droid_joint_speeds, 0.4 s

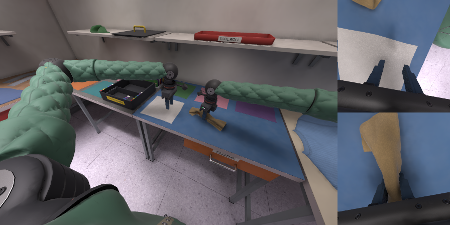R joints 92 25 -99 104 89 -81 10, 719 39 772, 0 0 -100, 93 -37 0, 24. L joints 96 59 -96 122 92 -87 -29, 652 262 847, 0 0 -100, -100 3 0, 42. Torso joints 503. Base. Camera 140 37 1271, 69 31 -66, 41 -91 0

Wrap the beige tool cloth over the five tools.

[0.01, 0.00, 0.01, 0.01, 0.01, -0.01, 0.00, 0.87, -0.04, -0.02, 0.03, -0.04, 0.03, 0.09, 0.03, 0.56, 0.000, 0.000, 0.000, 0.000]
